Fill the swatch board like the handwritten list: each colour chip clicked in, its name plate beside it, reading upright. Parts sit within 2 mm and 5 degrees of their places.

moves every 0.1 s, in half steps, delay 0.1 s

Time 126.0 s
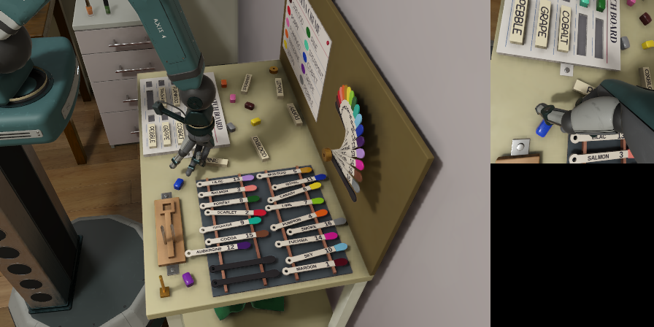C548 R469700418472580447537560571000t564540615i521545619m505540564e442560426

R491518483
R496524492
R500524500
R500516500
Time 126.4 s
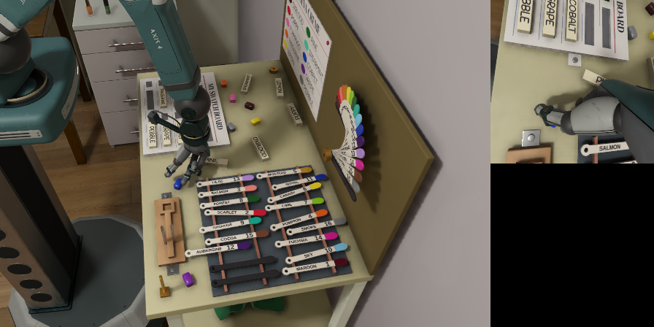C548 R467704415471580447538560570000t564539615i521545619m505540564e444563424

R500508500
hold
hold
hold
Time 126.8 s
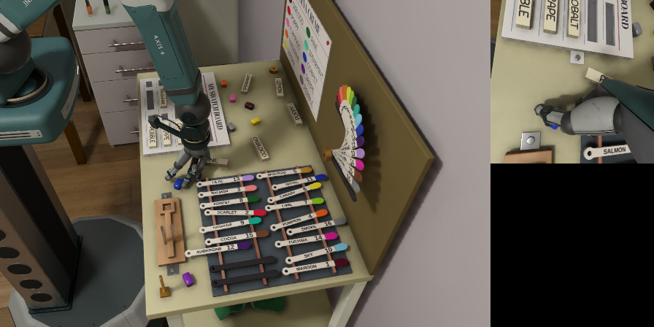C548 R467706415471580447538560570000t564539615i521545619m505540564e445564424

Rt491510500
hold
Rt491510500
Rt492508500
Rt492506500
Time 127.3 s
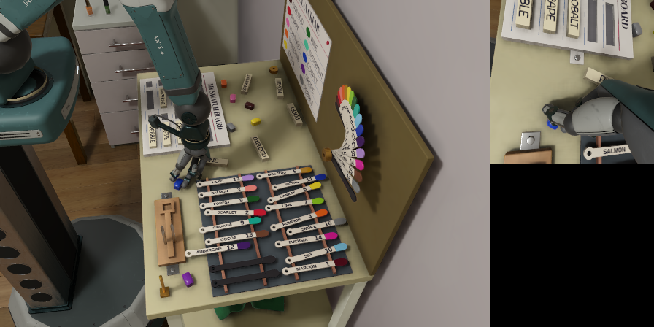C548 R467706415471580447538560570000t554550615i521545619m505540564e445563424

Rt493503500
Rt493502501i500501500
Rt493501501
Rt493502501i500501501
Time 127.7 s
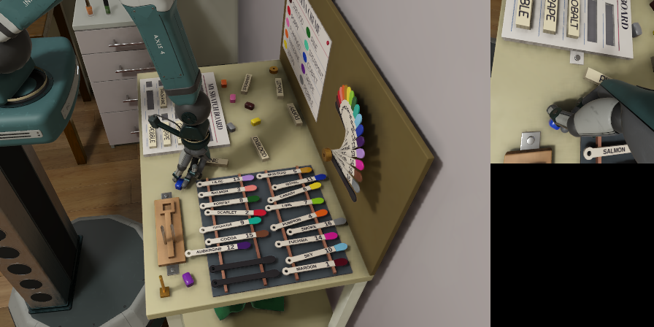C548 R467706415471580447538560570000t550551616i521545619m505540564e445563424

Rt493502501
Rt493503501
hold
R500500500
R500492500
R499480502
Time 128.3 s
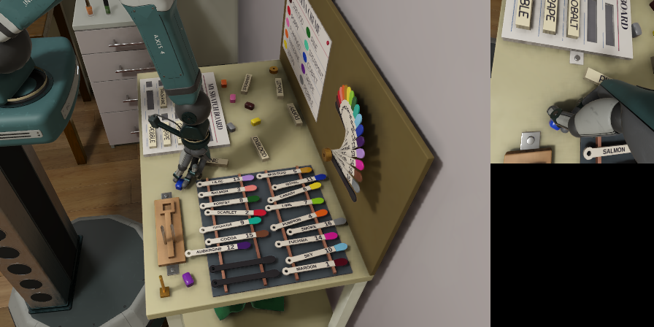C548 R467705415471580447538560570000t549551616i520545620m505540564e444563424

R498468509500496500500
R498462519500488500500
R495468542500476500500
R492476568500466500500
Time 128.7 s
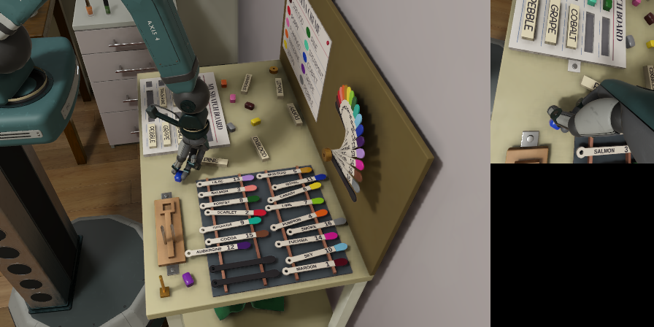C548 R467698419476580445531560574000t549551616i520545620m505540564e440558428

R489488591500460500500
R488496605500458500500
R484500610500458500500
R484502610500462500500
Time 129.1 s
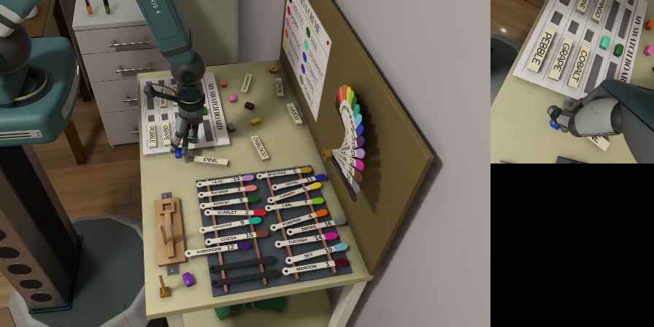C548 R465696440494580440508560579000t549551616i520545620m505540564e437555442

R484502607500472500500
R484502607500484500500
R485500606
R486500601
